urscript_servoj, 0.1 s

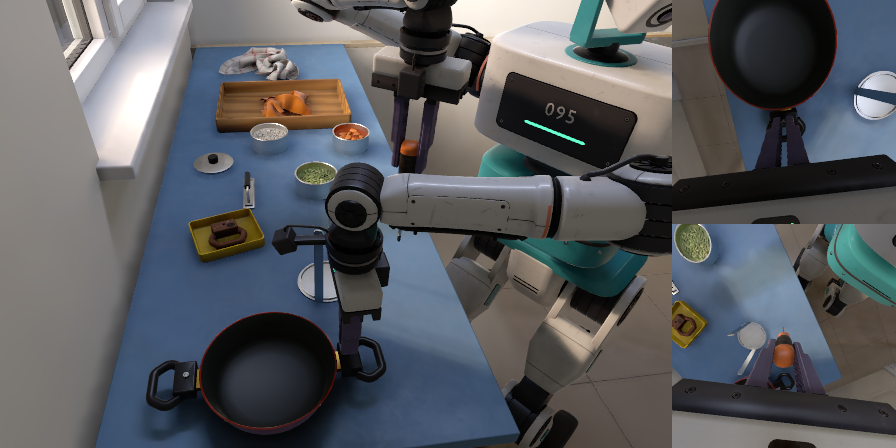R joints 120 40 -84 117 -57 101 -118, 324 -138 265, 0 0 -100, -34 94 0, 28. L joints 100 -5 -105 52 -73 84 22, 542 -38 91, 0 0 -100, -54 -84 0, 8. Torso joints 264. Base. Camera 856 266 660, -53 -57 -63, -74 67 2
servoj([2.0870, 0.6978, -1.4575, 2.0433, -1.0018, 1.7659, -2.0644]) # right
rq_move(198) # right
servoj([1.7401, -0.0902, -1.8311, 0.9012, -1.2670, 1.4661, 0.3876]) # left
rq_move(239) # left
set_torso([0.264])
set_base([0.000, 0.000, 0.0000])

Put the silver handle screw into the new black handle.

rq_move(218) # right
servoj([1.7352, -0.0897, -1.8334, 0.9028, -1.2698, 1.4607, 0.3887]) # left
rq_move(240) # left
set_base([0.000, 0.000, 0.0001])
